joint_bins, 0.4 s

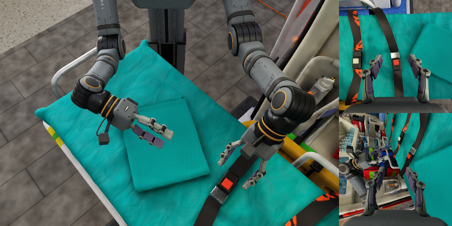R joints 40 -7 81 53 -82 30, 663 26 1308, 36 86 -36, -2 -38 -92, 56. L joints 67 9 49 28 -95 -45, 742 218 1291, 37 -36 -86, -71 -70 -1, 69. Torso joints 937. Camera 941 65 1937, -49 -3 -87, -4 100 -1

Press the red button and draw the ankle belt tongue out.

157 113 71 143 138 83 120 127 128 130 128 127 128 166 128
